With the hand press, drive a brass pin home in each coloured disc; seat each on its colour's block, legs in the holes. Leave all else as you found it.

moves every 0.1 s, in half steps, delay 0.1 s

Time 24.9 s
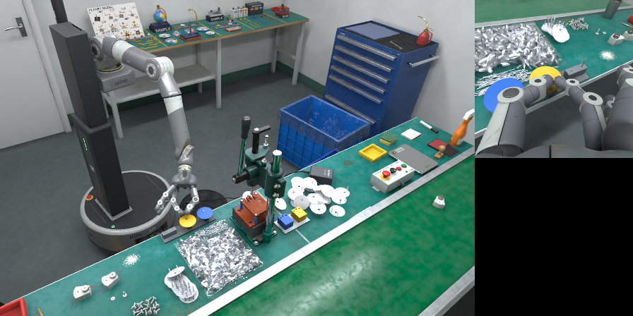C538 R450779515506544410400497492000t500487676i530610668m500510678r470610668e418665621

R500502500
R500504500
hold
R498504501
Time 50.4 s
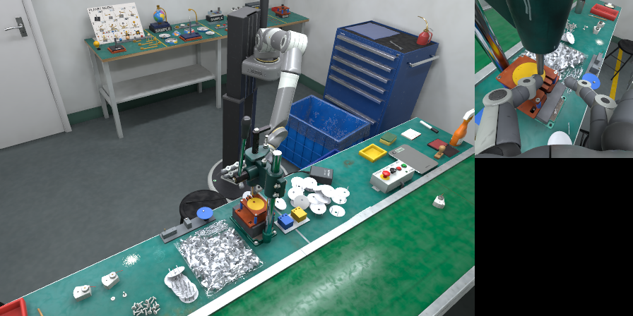C538 R517749525458548423411495545035t500470676i530625657m500528678r470625657e563633630

R461446543494486493500t500505500m500496500
R460428528496488495500t500505500m500496500
R459414510499490496500t500504500m500496500
R460404499499492498500t500504500m500496500
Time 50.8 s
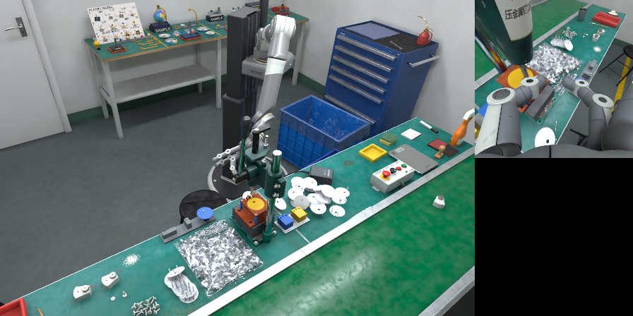C538 R509734532467547418407499537025t500475676i530625657m500524678r470625657e549617635

R458400494500492500500t500504500m500496500
R460400493500492500500t500504500m500496500
R466400491500494500500t500504500m500496500
R471398488500492500500t500504500m500496500
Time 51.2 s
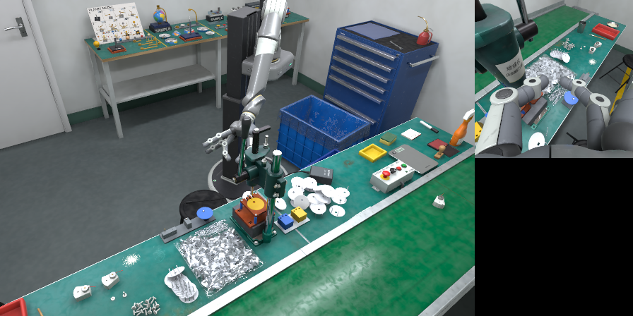C538 R501712530471547416405499532016t500480676i530625657m500519678r470625657e541602646

R477398486500490500500t500504500m500496500
R480396483500492500500t500504500m500496500
R487396479500490500500t500501500m500499500
R495398476500490500500t500507497i500497503m500488495r500497503
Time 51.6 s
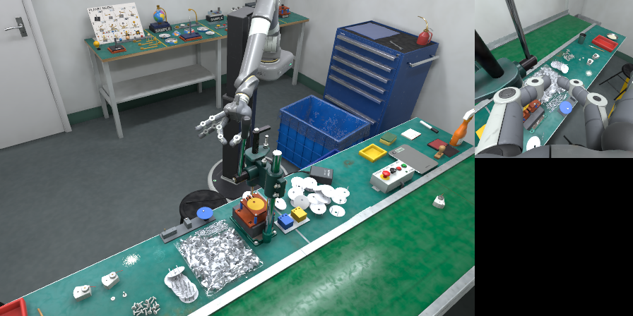C538 R497689526477546414403499525008t500484676i530625657m500515678r470625657e534592657

R497398476501490498500t500502500i500501500m500498500r500501500
R501396475501488498500t500506498i500498502m500490497r500498502
R498394473500488500500t500513494i500496504m500481491r500496504
R500398473500488500500t500501500i500500499m500498500r500500499
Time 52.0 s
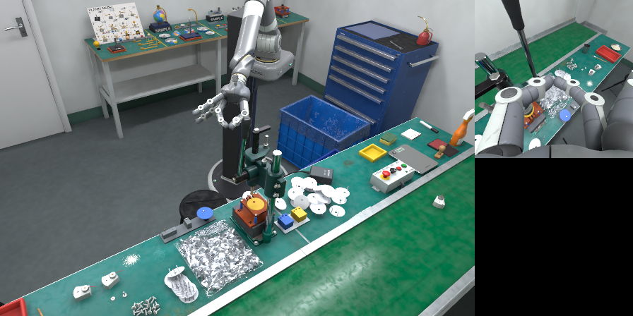C538 R497666521484547413402500517000t500488674i530622659m500507675r470622659e525586666

R505404469500488500500t500497502i500502498m500506503r500502498
R508412462498488501500
R517428453498484501500
R527442442499480502500
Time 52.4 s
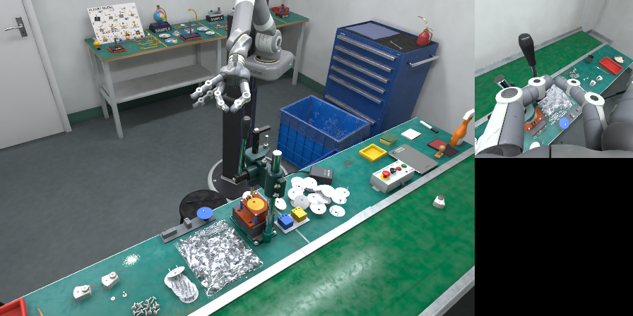C538 R499646512493547412400499508003t500486676i530625657m500512678r470625657e514589668

R536458431499478502500
R546472422499478502500
R549482421499478502500e481582429
R549488425499478502500
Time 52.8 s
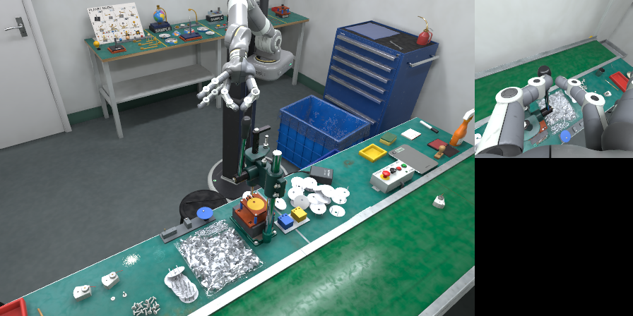C538 R508639495506547412400496491003t500486676i530625657m500512678r470625657e507604655

R535492442498484501500
R524496462498490501500
R513496481498494501500
R505496494
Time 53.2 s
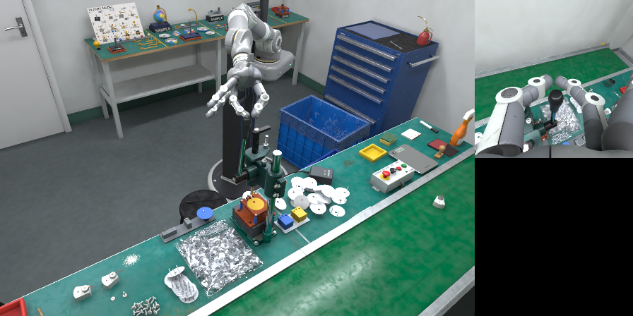C538 R514638486514548413402496482003t500486676i530625657m500512678r470625657e510616644

R500498500
hold
hold
hold
R500508500
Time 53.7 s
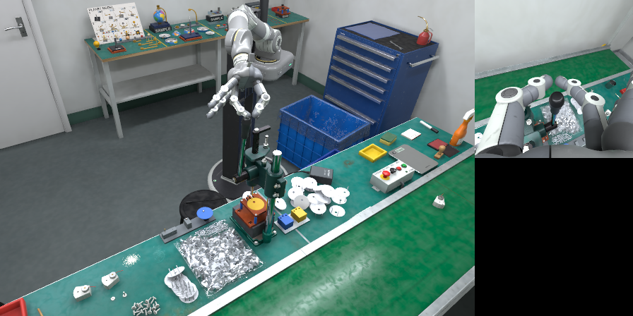C538 R514638486514547413402496482003t500486676i530625657m500512678r470625657e510616644

R501518498
R503534495
R503546495
R498548501
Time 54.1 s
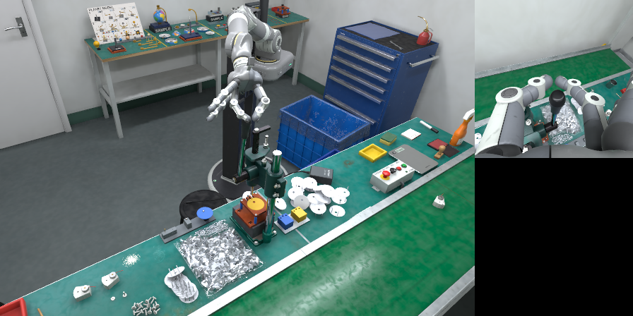C538 R514644485514547413402496482003t500486676i530625657m500512678r470625657e509618644

R491538513
R479524533m500498499
R465508552
R452498571504500501500m500496498
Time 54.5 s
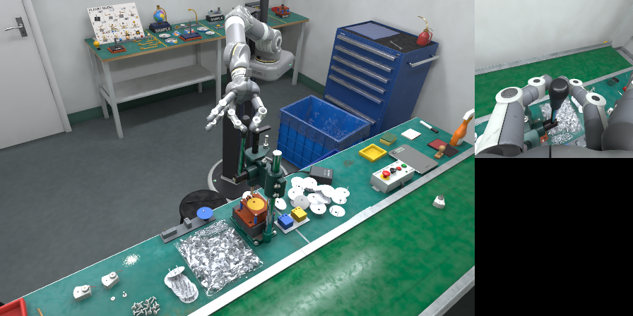C538 R511651489514547413402495482006t500486676i530625657m500516679r470625657e502614650

R445500581509500502500m500495498
R444506584509500502500e450466569
R445514581509498502500m500494498
R454518570509498502500e472474552
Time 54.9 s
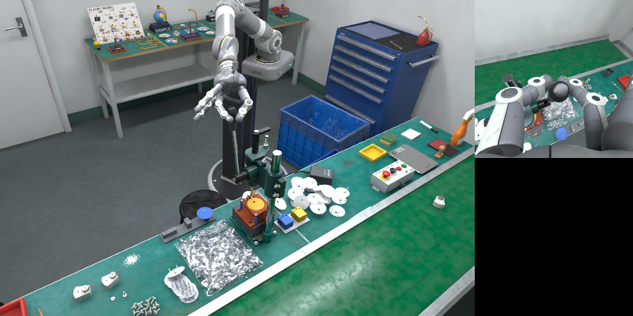C538 R498653507513551415402495482007t500486676i530625657m500516679r470625657e491606666

R466518554507500502500m500493497e503464537
R472522546507500502500m500493497e518462526
R469528551507500502500m500492497e524462524
R461538559509500502500e524462524
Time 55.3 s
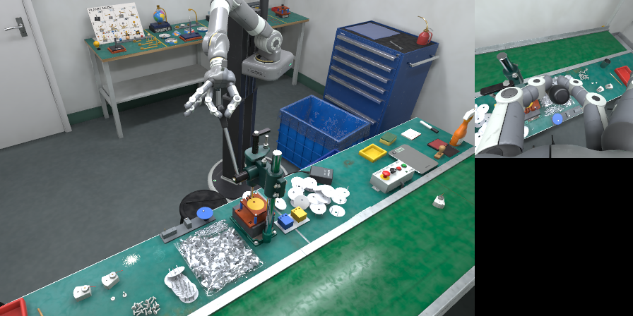C538 R490658518513555418402495481007t500485676i530625657m500516679r470625657e493598673

R456548563509500502500m500491496e521468521
R458558561509500503500e515478516
R459568558509500503500e510486512
R462572553509500502500e504494505
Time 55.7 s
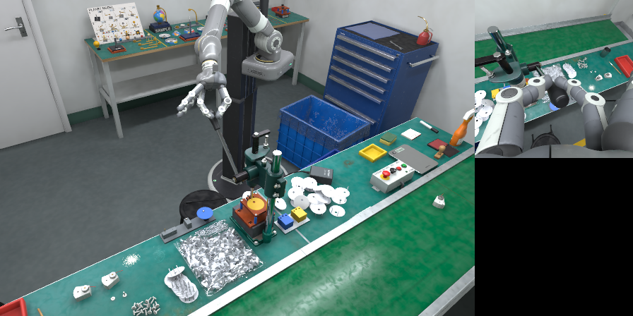C538 R481669532512561421402494481001t500485676i530625657m500510677r470625657e496593677

R469568543509500502500m500497499e499502498
R475564535509500502500e496506495
R479560529509502502500m500499500e493508496
R483554526e492510494
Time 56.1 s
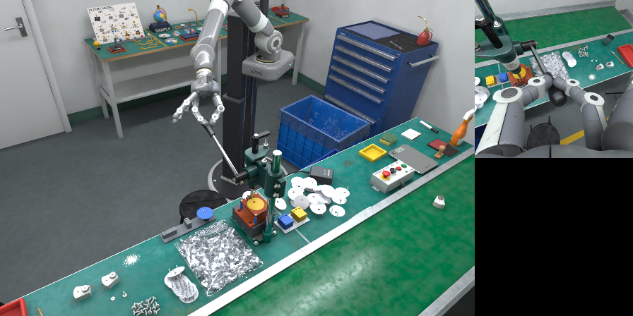C538 R476682539512564424402494480000t500485676i530625657m500509676r470625657e495594676

R485548521506502500500m500500501
R487546519e499508490
R488544516506500500500m500501500e500508487
R490544515m500501500e500508487
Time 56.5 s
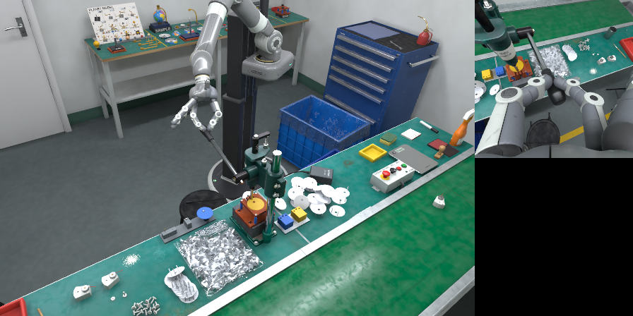C538 R474690542511566426402494480002t500485676i530625657m500510678r470625657e494596675

R491542513506502500500m500501500
R491540513
R491536511504500501500
R490532509504500501500m500500501e505506488
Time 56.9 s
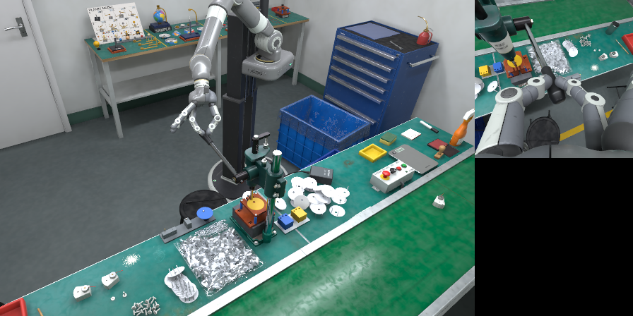C538 R473695544511567427402494480004t500485676i530625657m500512678r470625657e494597674

R492530509
R492530509
hold
Rt500502499
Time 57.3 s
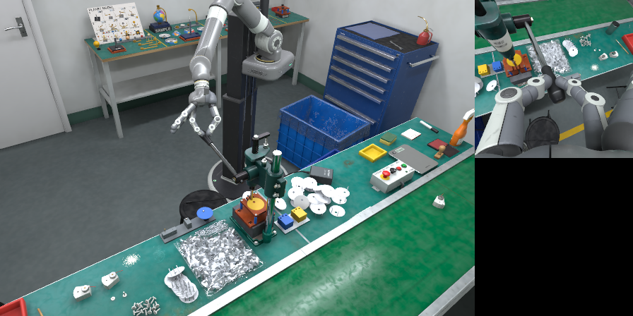C538 R473695544511567427402493480005t500484676i530625657m500512678r470625657e495597673

hold
R493516506t500498499m500504500
R499484498502502499500t500497500m500505500e532484488
R509450487498502499500t500497500m500506500e556472485
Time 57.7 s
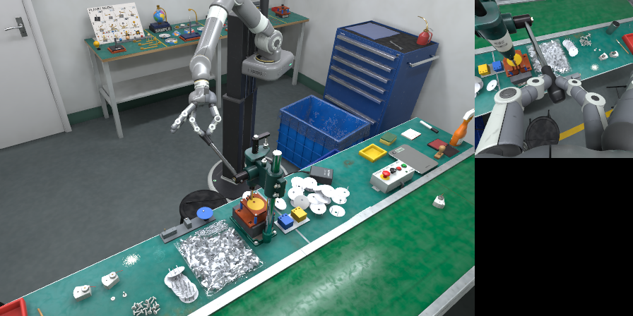C538 R473694544510567427402494480010t500482676i530625657m500515678r470625657e498595672

R521416473493500498500t500498500e561470488
R530404462491500498500m500501500e550476493
R536412452491500498500m500499500e538484493
R538420447491500497500t500502499m500496498
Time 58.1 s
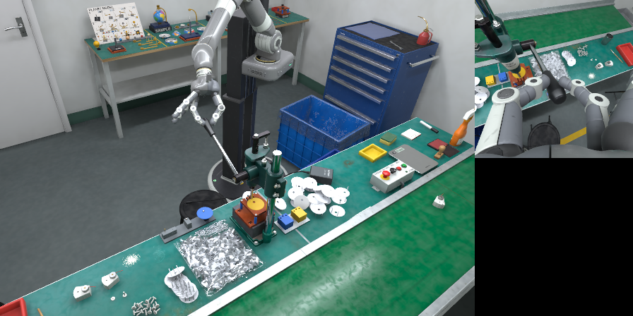C538 R478675536511563423402494481015t500480676i530625657m500519678r470625657e509590670

R545426441491500497500t500507498i500495504m500488496r500495504
R550432437491500498500t500511496i500493506m500482493r500493506
R555440432491500498500t500512495i500492506m500480491r500492506
R556450427491500497500t500495502i500504497m500506503r500504497
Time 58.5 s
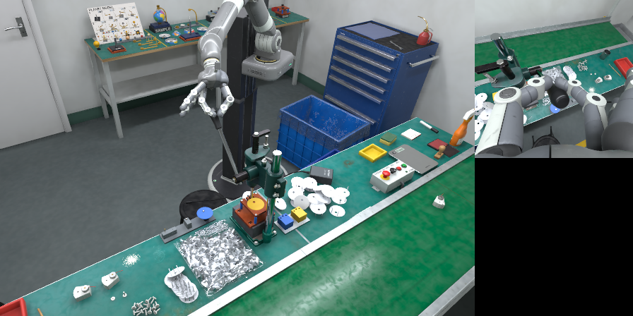C538 R488659522512557419402495481000t500488673i530618662m500507674r470618662e515590665

R554458423491500497500t500493503
R556468421489500497500i500506495m500508504r500506495e513530459
R561476417489500497500m500504501e514538454
R561486417489502499500e520544448
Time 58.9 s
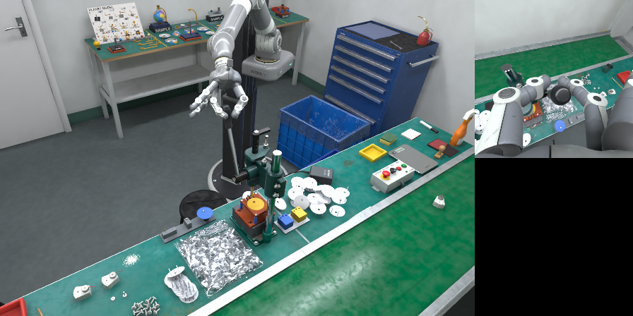C538 R501651504514551415402496481012t500482676i530624658m500518679r470624658e519597655

R561496417491502498500e525550444
R557502425491500498500i500502498m500499499r500502498e525554444
R546504436m500498499e526552453
R532492455498502499500m500497499
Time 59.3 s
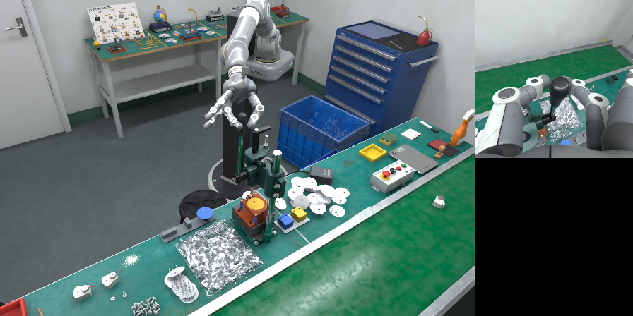C538 R512651487515548413402495481014t500482676i530623659m500519679r470623659e525609643

R521464473m500496499r500503497
R508446493498504501500i500503497m500497499
R493446519500508500500m500499500
R480456544504514499500
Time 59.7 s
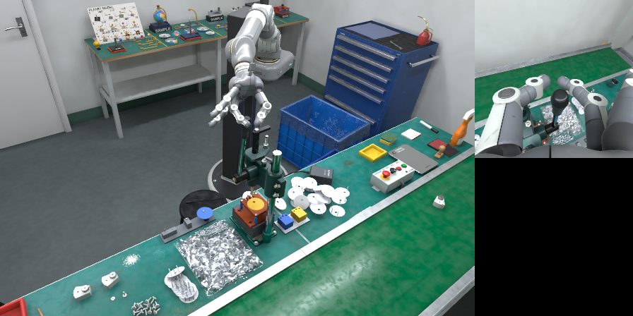C538 R514642486512547413401496484011t500482676i530622659m500516678r470623659e530609642

R467478570510522497500
R459494587512528497500
R455500593512530498500
R455502593514530498500
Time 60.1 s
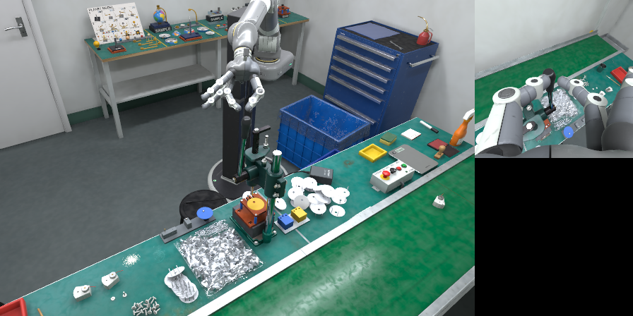C538 R506639504497553415400499503011t500482676i530622659m500516678r470622659e537592656

R455504593514530498500
R454504591514530498500
R455502586514530498500
R462502574512526498500
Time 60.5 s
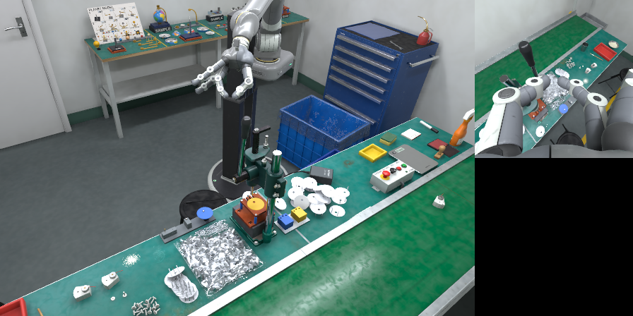C538 R495639524480561423403500526011t500482676i530622659m500516678r470622659e547582668

R474502552508518500500
R484502530506510500500
R493504512
R498502501502502499500
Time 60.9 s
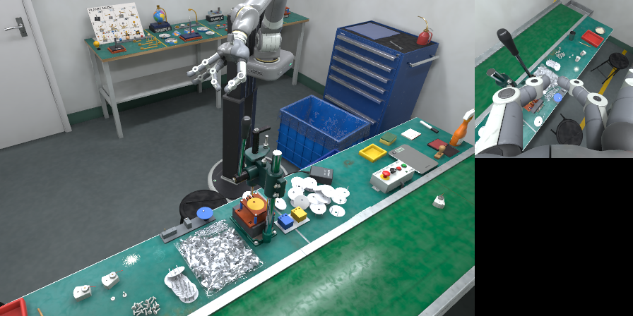C538 R491640532474564427406500534011t500482676i530622659m500516678r470622659e550580671

hold
hold
Rt500498501i500503498m500502501r500502498
Rt500483506i500496503m500517505r500496503
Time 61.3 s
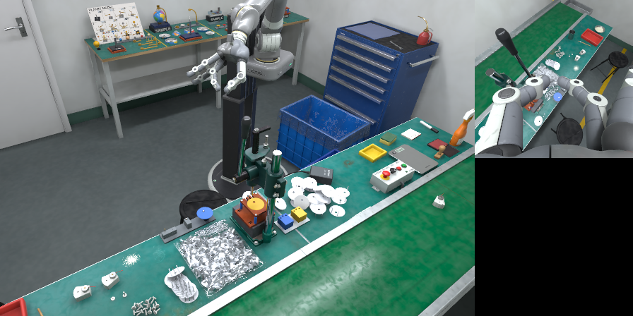C538 R491640532473564428406500535012t500481676i530623659m500517678r470622659e550580671

Rt500458508i500485511m500539506r500484511
Rt500439502i500474517m500553504r500476515
Rt500443495i500473515m500555495r500482510
Rt500464492m500538492r500492503
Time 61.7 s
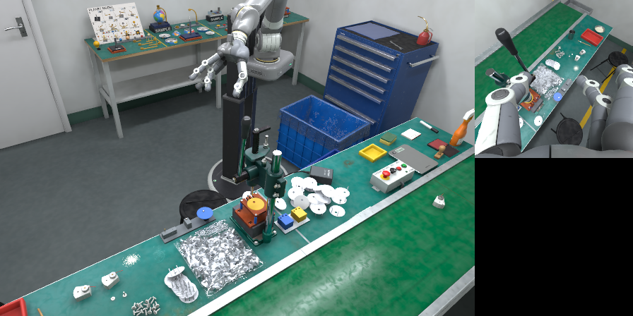C538 R491640532473564428406500535121t500427683i530599674m500571684r470595678e550580671

Rt500479493r500500499
Rm500507497r500504497
hold
R502504501t500505499i500492500m500493500r500495497
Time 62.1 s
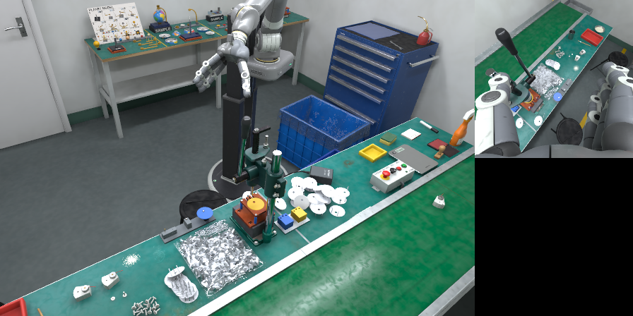C538 R491640532473564428406500535152t500407676i530591678m500590678r470589681e550580671

R503512503t500512500i500487500m500487500r500490497
R504526507498500501500i500488500m500488500
R507548510495502504500t500509499i500488500m500489500r500495498
R511570516493502504500t500508499i500488500m500489500r500490499
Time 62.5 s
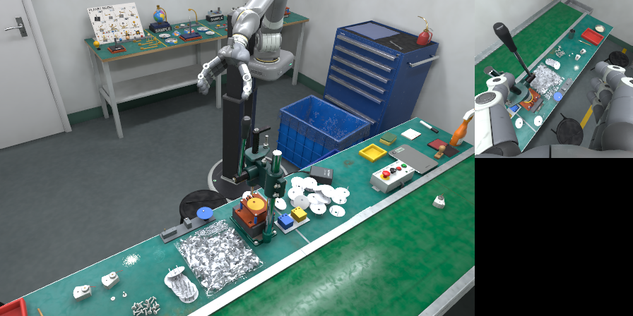C538 R492646534472562427406500535132t500420676i530575678m500575678r470578678e551580672

R516586518492502502500t500507500i500488500m500488500r500489500
R515594521492504502500t500507500i500488500m500489500r500489500
R515596523492504502500t500508500i500488500m500488500r500488500
R519598521492504502500t500508500i500489500m500489500r500488500
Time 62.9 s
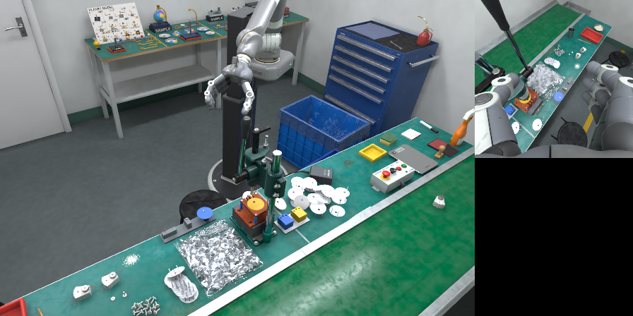C538 R496667538469558424407500537109t500428676i530560678m500561678r470564678e548580671

R518596520490504503500t500509500i500495500m500495500r500489500
R522596517489502505500t500509500i500496500m500496500r500495500e476520468
R524596516489502505500t500510500r500496500
R531596512488502503500t500504500i500499500m500499500r500499500
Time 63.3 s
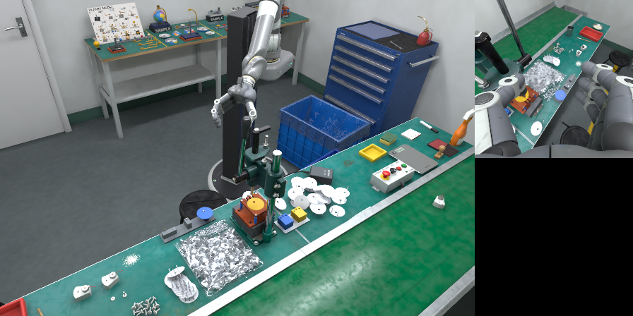C538 R500688542466550421408499540092t500438676i530553678m500554678r470554678e543584665

R530596510487504506500t500509500i500493500m500493500r500493500
R532596509487504506500t500504500i500499500m500499500r500499500
R534596509487502506500t500504500
R534596509485502506500
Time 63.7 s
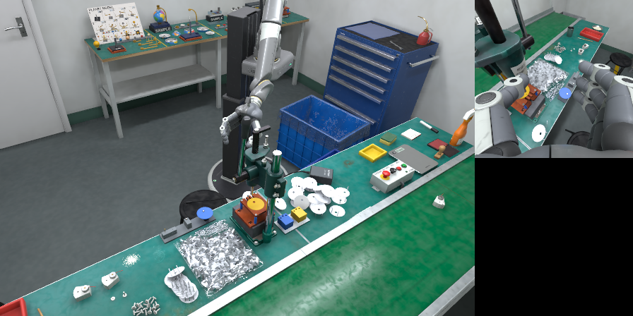C538 R507710544462541417409500542084t500444676i530551678m500551678r470551678e544596651

R532596509485502506500
R534596509487502506500i500501500
R534594509487504506500
R535592506486504508500
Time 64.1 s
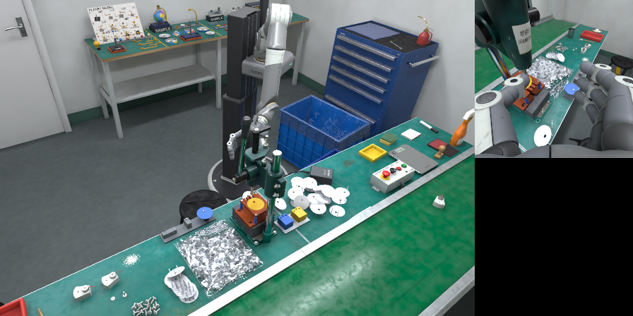C538 R515731545458531415410500544084t500445676i530552678m500552678r470552678e549616636

R532588501486504508500
R529582493487504506500
R527572486489506505500e519594471
R525564480491506505500
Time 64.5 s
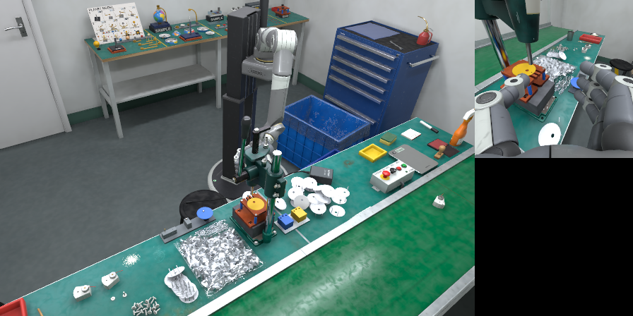C538 R521749544454520414412499547084t500445676i530552678m500552678r470552678e555639627

R523556472491508505500
R523550464493508504500
R522546460493508504500
R519542459492508502500
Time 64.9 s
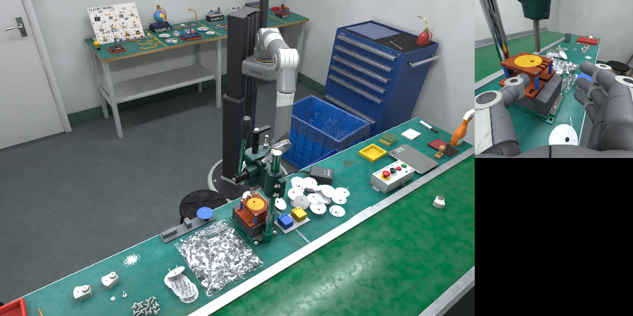C538 R526761536447513416415499553084t500445676i530552678m500552678r470552678e560657624

R519538459494508502500
R517532466495506504500
R510524478497504503500
R505514488
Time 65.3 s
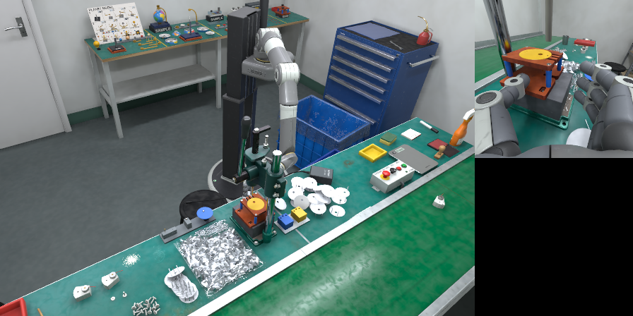C538 R529768529443508418418500558084t500445676i530552678m500552678r470552678e562672625

hold
R500500500500500500500
hold
hold
R496498495
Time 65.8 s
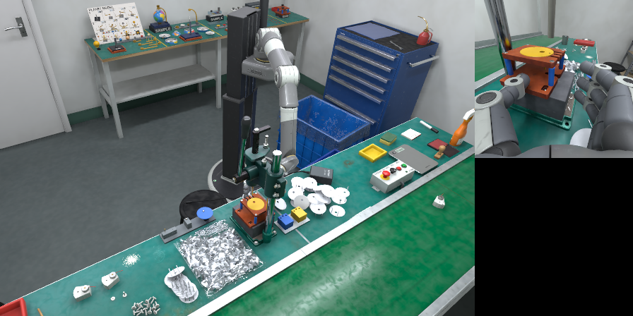C538 R529769528442508419418500558084t500445676i530552678m500552678r470552678e562673625

R489498491
R479500485
R471502479
R465500475
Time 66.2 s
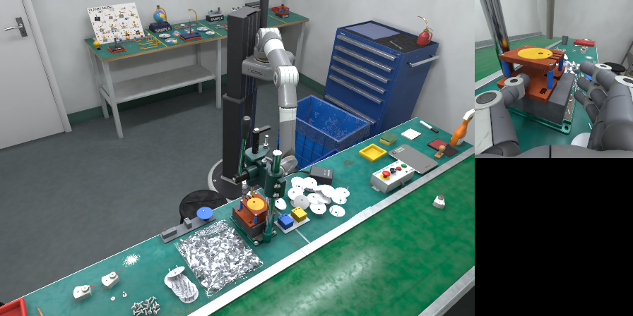C538 R526769526442508419418500558084t500445676i530552678m500552678r470552678e560674625

R463500475
R468500484
R478500496
R490496503
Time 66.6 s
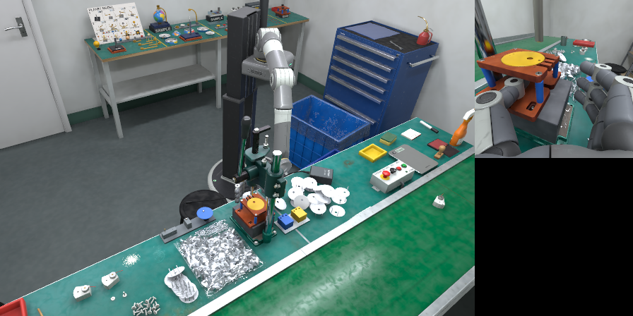C538 R518769521442508419418500558084t500445676i530552678m500552678r470552678e556676625

R495494506
R495492506
R495492506
R496494507
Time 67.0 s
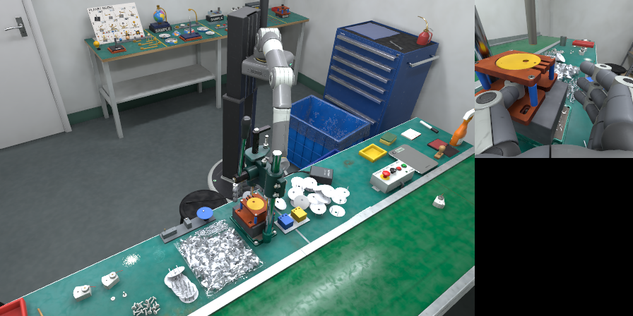C538 R517768522443508419418500558084t500445676i530552678m500552678r470552678e556674624

R496496507t500501499
R501498504
R510500499
R528502508
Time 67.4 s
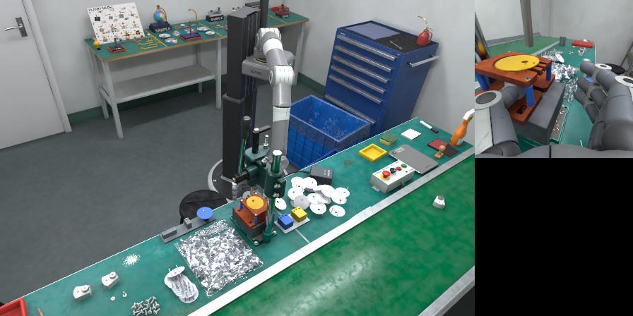C538 R517767524443508419418500558083t500446676i530552678m500552678r470552678e556673624

R540498522502500499500e513484500
R543490527503500497500
R537484527507498494500
R521468515514496490500
